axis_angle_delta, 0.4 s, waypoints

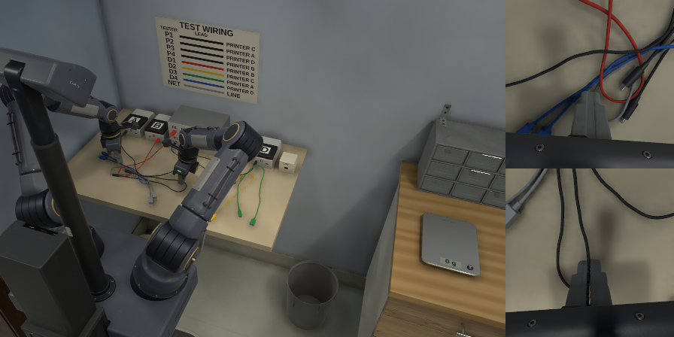R 482 -13 24, 0 25 -97, 100 0 0, 2. L 499 257 35, 2 -4 -100, -87 -50 0, 0. Base. Camera -548 -595 1116, 72 21 -66, 31 -95 3

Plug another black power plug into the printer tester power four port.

right position: 0.0 0.0 0.0; rotation: 0.44 -0.89 0.12 0.5; gripper: 0.0
left position: 0.0 0.0 -2.1; rotation: 0.01 -0.88 0.48 0.3
base: -0.1 -0.1 0.0
